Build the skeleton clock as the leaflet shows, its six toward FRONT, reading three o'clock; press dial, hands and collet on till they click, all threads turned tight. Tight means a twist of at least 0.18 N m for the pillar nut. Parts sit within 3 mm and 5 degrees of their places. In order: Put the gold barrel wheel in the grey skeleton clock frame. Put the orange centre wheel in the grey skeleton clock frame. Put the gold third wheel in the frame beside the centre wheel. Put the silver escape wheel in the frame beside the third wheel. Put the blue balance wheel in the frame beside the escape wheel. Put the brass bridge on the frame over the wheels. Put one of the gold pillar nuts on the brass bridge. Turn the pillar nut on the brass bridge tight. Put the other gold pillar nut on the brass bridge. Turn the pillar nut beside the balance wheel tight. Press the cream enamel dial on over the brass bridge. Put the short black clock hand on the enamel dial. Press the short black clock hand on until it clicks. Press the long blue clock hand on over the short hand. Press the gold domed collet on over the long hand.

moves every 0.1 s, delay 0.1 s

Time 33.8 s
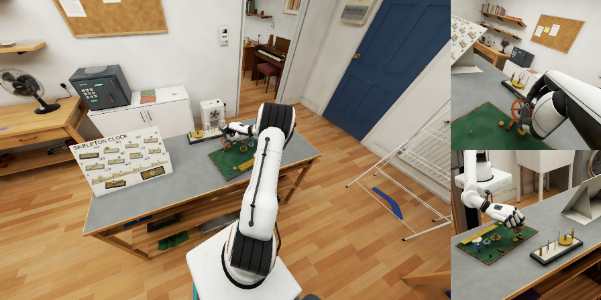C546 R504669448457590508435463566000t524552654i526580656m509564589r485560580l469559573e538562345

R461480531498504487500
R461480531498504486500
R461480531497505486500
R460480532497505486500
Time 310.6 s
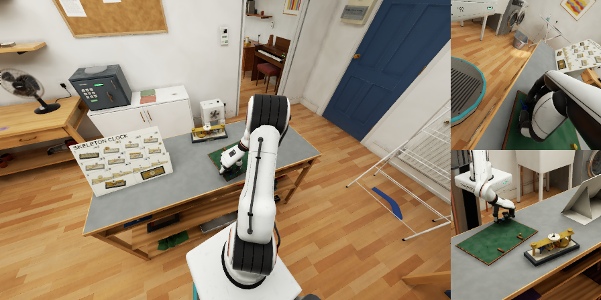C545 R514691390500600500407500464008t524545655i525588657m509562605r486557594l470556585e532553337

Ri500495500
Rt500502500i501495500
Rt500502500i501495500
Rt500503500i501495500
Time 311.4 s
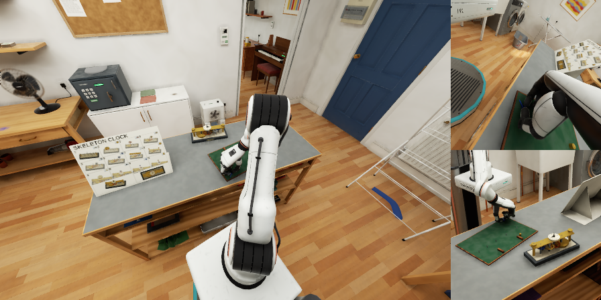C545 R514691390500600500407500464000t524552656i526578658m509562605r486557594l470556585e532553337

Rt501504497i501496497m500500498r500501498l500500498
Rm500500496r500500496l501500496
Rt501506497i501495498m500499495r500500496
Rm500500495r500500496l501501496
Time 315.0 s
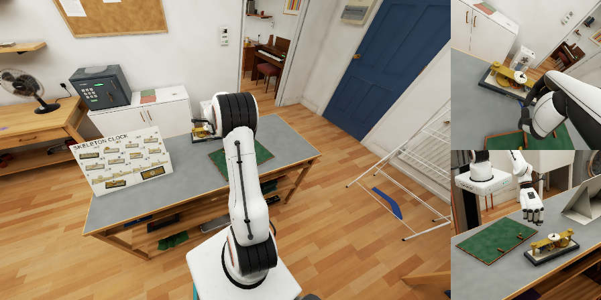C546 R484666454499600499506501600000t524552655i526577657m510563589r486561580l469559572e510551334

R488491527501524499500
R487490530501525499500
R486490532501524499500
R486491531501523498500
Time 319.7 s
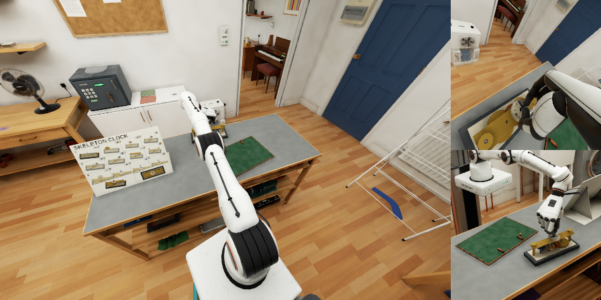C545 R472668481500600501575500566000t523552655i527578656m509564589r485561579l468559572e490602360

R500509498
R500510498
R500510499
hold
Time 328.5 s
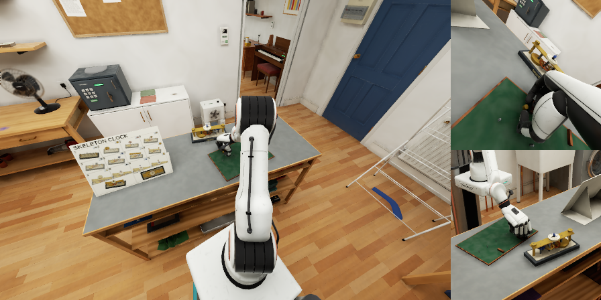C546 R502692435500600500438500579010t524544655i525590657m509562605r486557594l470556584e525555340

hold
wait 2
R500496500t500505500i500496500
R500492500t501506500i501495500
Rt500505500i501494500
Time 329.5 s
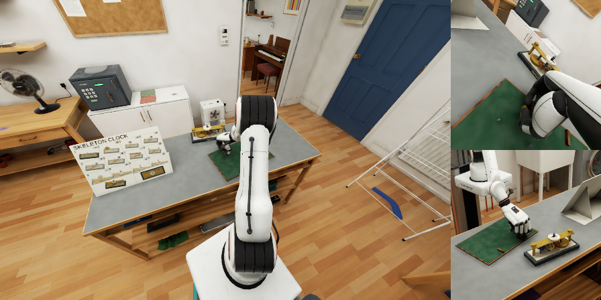C546 R502691436500600500438500579000t524551655i526580657m509562605r486557594l470556584e525554339

Rt500504500i500499500
Rt500502499i500497498m500500499r500500499
Rt501503498i501496497m500500496r500501496l500500497
R500498499m500499495r500500496l500500496
R500490500t501504498i501495498m500500495r500500496
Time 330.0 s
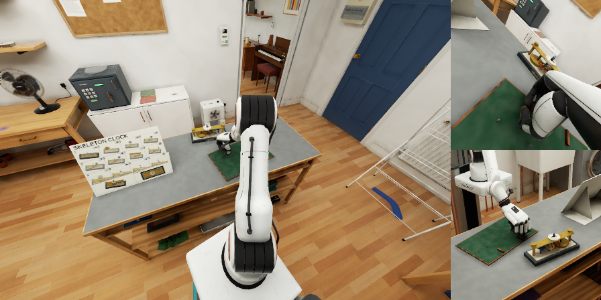C546 R502690436500600500438500579000t525551655i526578657m509562602r486557591l470556582e525554339

R499481502t500505498i501494498m500500495r500500496l501501496
R495474508t500506497m500500496r500500496
R490471515t500504498i500496498m500500496r500501496l501501497
R484471524m500500496r500501496l500501497
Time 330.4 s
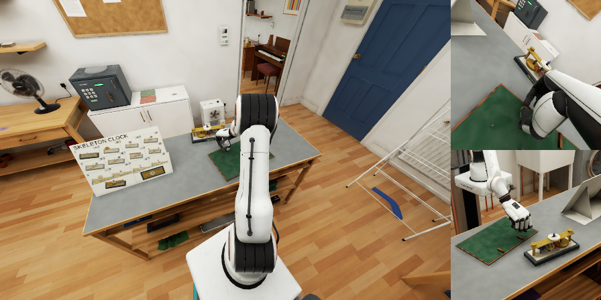C545 R500681439500600500438500579000t524551655i526578658m509562596r486557586l470557578e524552336

R479472532500499500500i501496498m500501496l500501497
R475477536r499502498
R473479539
R474481539501499501500t501505498r500502499
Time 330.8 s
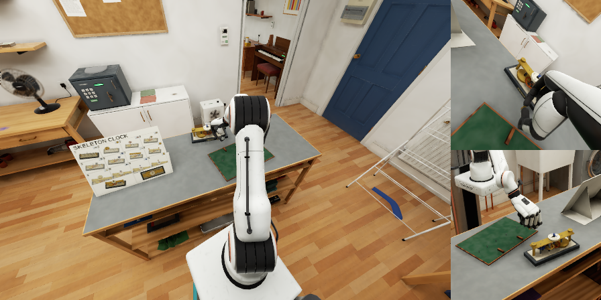C546 R490670455501600499437501578000t524551655i526578657m510563593r486559583l469558575e520557342

R474481540i501495497m500500499r500501498l500501499
R474482539t501506497i501494497m500501498l500501498
R475483537t501507497m500501497r499501498
R478485532t501508496i501493496r500501498
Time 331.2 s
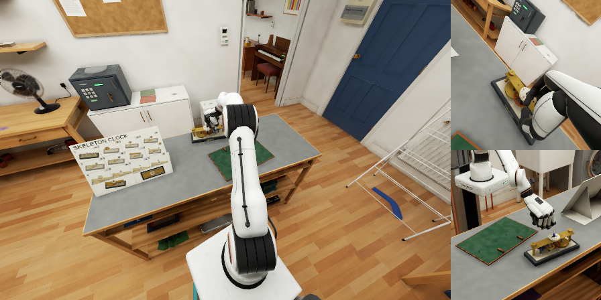C546 R479663472500600499437501577000t524551655i526578657m510564591r486560581l469559573e515570352

R481488528i501492496l500500499
R486494521
R490499514
R495501506
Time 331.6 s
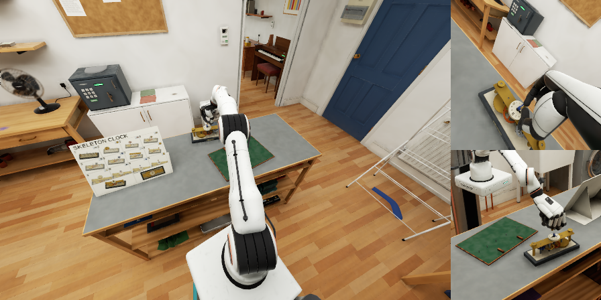C546 R472660481500600499437501577000t524551655i526578658m510564589r486561580l469559572e512582358

R499499502t501506497i501494497r499501499
R500498500501499500500i501495497
Rt501504498i501496498m500500501r499500500
Rr500499501l501500501
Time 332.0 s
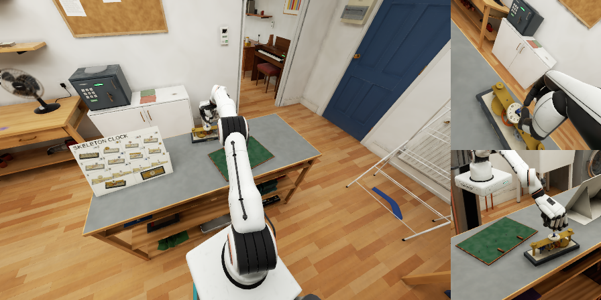C546 R472661482500600500436500577000t524551655i526578658m510564589r485561579l468559572e512583359

Rm500499502r500499502l501499502
R500500498
R499502497
R499504497
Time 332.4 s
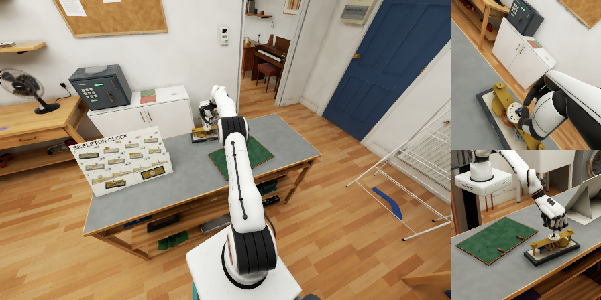C546 R472661482500600500436500577000t525551655i526578658m510563591r485560582l469558574e512583358

R499504498
R500505499
R500505499
R501505499
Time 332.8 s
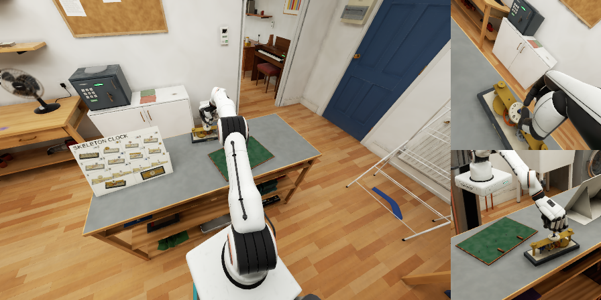C546 R471664482500600500436500577000t525551655i526578658m510563591r485560582l469558574e512583359

R501503498
R500502498
R500499499t501505497i501495497
Rm500501499r500501499l501501499
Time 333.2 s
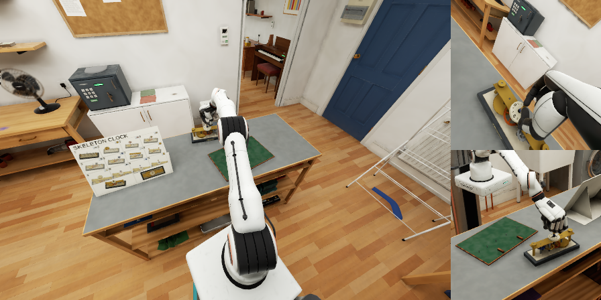C546 R471664482500600500436500577000t525551655i526578657m510563591r485560582l469558574e512583359

Rr500501498
Rt500506498m500501498
hold
hold
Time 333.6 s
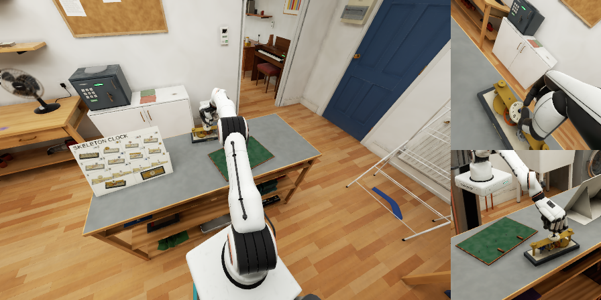C546 R472664482500600500436500577000t524551655i526578657m510564589r486561580l469559573e512583359

R500501498t500504498i500496498m500500501
R500503498t501504498m500499502r500500501
R500505499t501505498l501499501
R500507499i501495498
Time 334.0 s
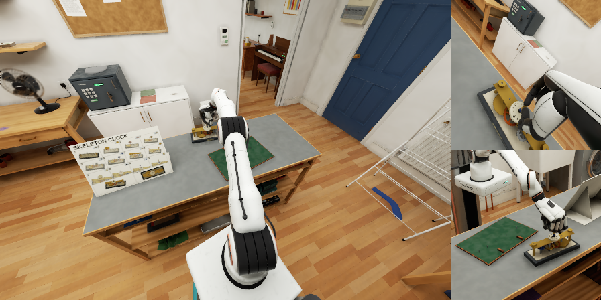C546 R471665482500600500436500577000t524551654i526578657m510563591r486561581l469559573e512583359

R500508498t501506498m500500499r500500499l500500499
R500509498t501507498i501494497
Rt501508498i501493497m500501498
Rt501509497i501492496
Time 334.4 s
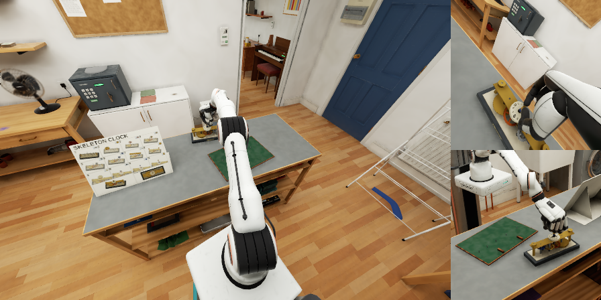C545 R471665482500600500436500577000t524551654i526578657m510563590r486561580l469559573e512584359

Rr499501499
hold
R500507498
R500503498
R500499498
R500498498
hold
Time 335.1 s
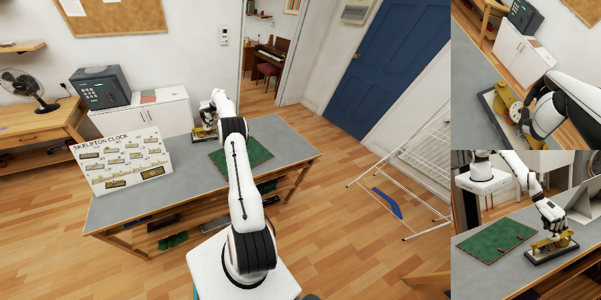C546 R471665482500600500436500577000t524551655i526578657m510564589r485561580l469559572e512583359

Rt501506497i501494497
Rt501504498i501496498
Rt501503499i501497499m500500501r500500501
R500498498t500501500i500499500r500499500
Rt500499500i500501500m500500499r500500499
R500498499t500498500m500500499r500500499
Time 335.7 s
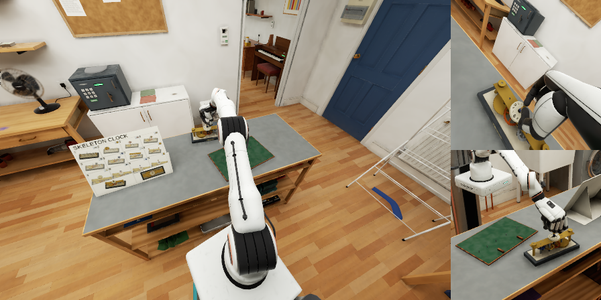C546 R472665482500600500436500577000t524552655i526578658m510564590r485561580l469559572e512583359

Rt500497500i500502500
Rt500495500i499507500m500499504r500499502l500499502
Ri499508500m500499508r501496505l501496504
Rt500498500i499505499m499499508r500498508l501498507
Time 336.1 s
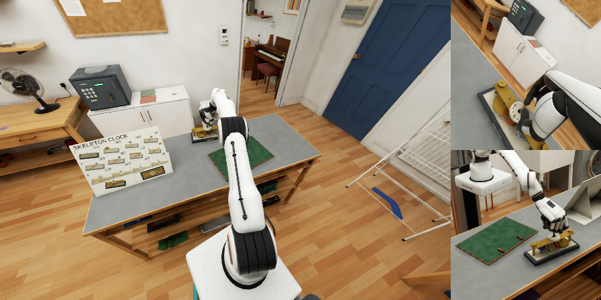C546 R471664482500600500436500577006t524547655i525585657m510563593r486559582l468557574e512583359

Rm499500509r500499505l501499505
R500497498i500501500m499500508r500500503l501500503
R500490498t500494500i499506500m500498506r500500503l501500502
R500481498t500488502i499511500m500500503l501500502
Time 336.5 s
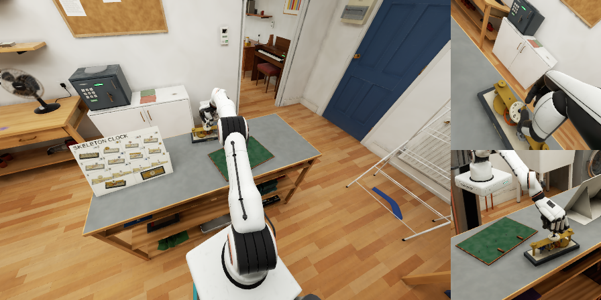C546 R471663482500600500436500577008t524545655i525589657m509562603r486558588l469556580e512582358

R501472495504499501500t498484504i497515504m500500502r500500503l500500502
R502468489508499502500t496484512i497517514r500500503l500500502
R505467482510498502500t497486517i498513519r500500503l500500503
R506471477511498502500t500486516i499516515r500500503
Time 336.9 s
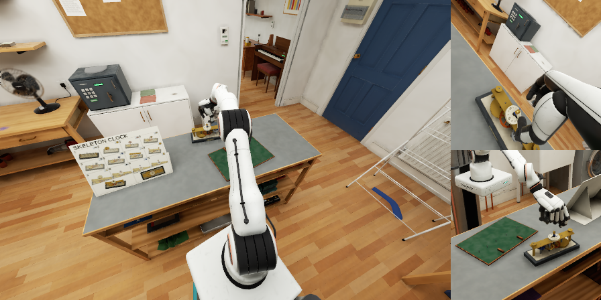C546 R472650478498599510435491575039t521525668i521610671m509562605r486558592l469556583e514568350

R506474474512498502500t501482509i500512506r500499502l501500502
R507477470512497502500t501482503i500518501
R508481468511497503500t502486500i500513500
R508484467510498503500t502492500
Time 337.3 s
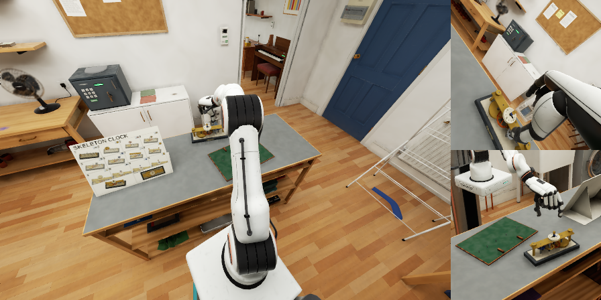C546 R475640467493595529433474570070t522504677i521630678m509562605r486557594l470556584e517550333

R508487468510498502500t499497500
R507490472508498502500
R506493478506498502500
R503496485504498502500
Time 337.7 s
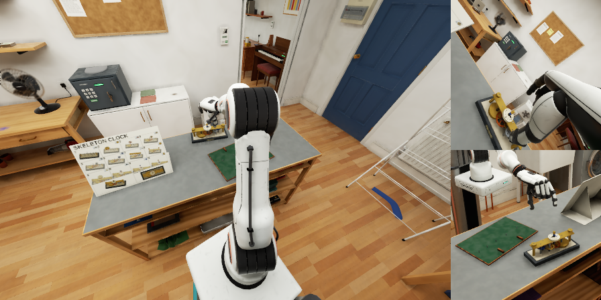C545 R478635457490590542433462564075t521501677i521632678m509562605r486557594l470556585e520541320

R501498493
R500499498
hold
hold
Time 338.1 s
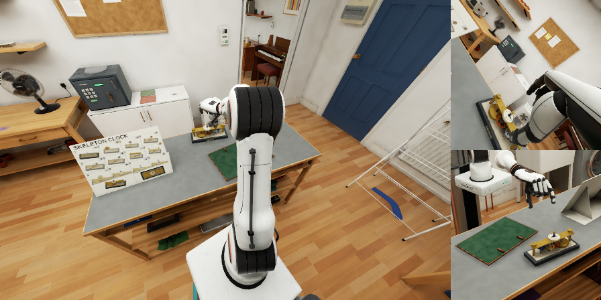C546 R478635455489589543433461563075t521501677i521632678m509562605r486557594l470556585e520541319

hold
hold
hold
hold
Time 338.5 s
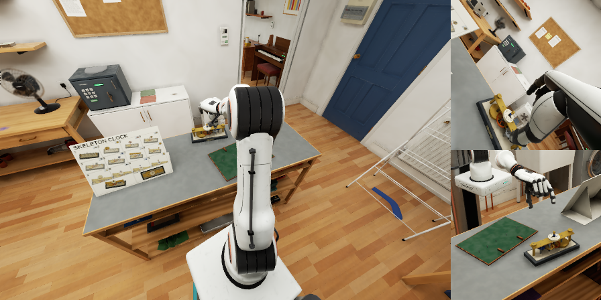C545 R478635455489589543432461563075t521501677i521632678m509562605r486557594l470556585e520541319

hold
hold
hold
hold
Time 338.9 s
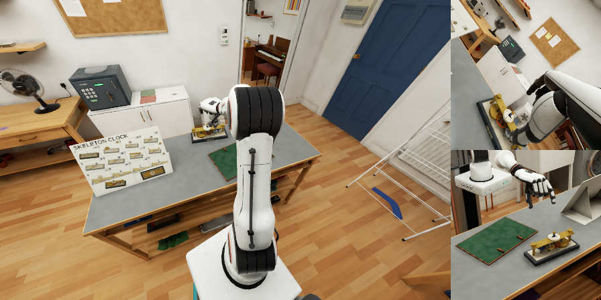C545 R478635455489589543432461563075t521501677i521632678m509562605r486557594l470556585e520541319

hold
hold
hold
hold
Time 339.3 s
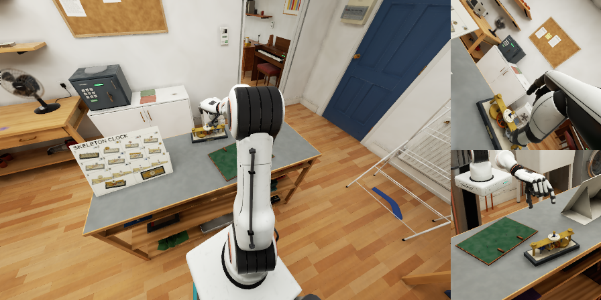C545 R478635455489589543432461563075t521501677i521632678m509562605r486557594l470556585e520541319

done
